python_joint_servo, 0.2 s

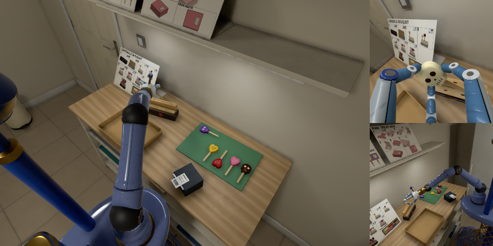R joints -34 44 13 80 31 -6 95, 625 522 240, 63 62 -48, 26 -74 -62, 50, tips 0 -32 146, 28 16 146, -30 17 146. Torso joints 587. Base. Camera 12 -321 1026, 50 46 -74, 67 -74 -1
arm.servo_j([-0.589, 0.770, 0.227, 1.393, 0.542, -0.099, 1.661])
arm.gripper.move(0.050)
arm.move_thumb(0.000, -0.032, 0.146)
arm.move_index(0.028, 0.016, 0.146)
arm.move_middle(-0.030, 0.017, 0.146)
torso.move(0.587)
base.move(0.000, 0.000, 0.000)

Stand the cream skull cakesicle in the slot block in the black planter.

arm.servo_j([-0.573, 0.802, 0.304, 1.416, 0.543, -0.296, 1.739])
arm.gripper.move(0.035)
arm.move_thumb(0.000, -0.022, 0.143)
arm.move_index(0.014, 0.008, 0.141)
arm.move_middle(-0.016, 0.009, 0.141)
